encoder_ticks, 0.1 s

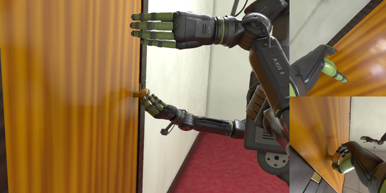R joints 3 34 -14 105 -14 36 -67, 499 -185 969, 70 8 71, -1 100 -9, 44, tips 16 22 124, 21 81 125, 4 82 126, -12 74 121, -28 77 109. L joints 109 108 -43 135 69 -74 128, 310 428 1306, 96 -29 -4, -29 -95 -7, 96, tips 15 12 123, 21 -106 124, 4 -106 125, -13 -107 122, -28 -104 102. Torso joints 331. Camera 65 1284 1357, 28 -93 -24, -96 -29 3
2087,2433,1893,3247,1891,2455,1284,44,16,22,124,21,81,125,4,82,126,-12,74,121,-28,77,109,3289,3281,1555,3589,2835,1206,3509,96,15,12,123,21,-106,124,4,-106,125,-13,-107,122,-28,-104,102,331

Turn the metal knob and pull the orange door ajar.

2111,2519,1868,3267,1852,2424,1307,28,19,63,107,20,55,120,5,67,122,-12,70,120,-28,77,109,3289,3282,1554,3589,2835,1208,3509,96,15,12,123,21,-106,124,4,-106,125,-13,-107,122,-28,-104,102,331
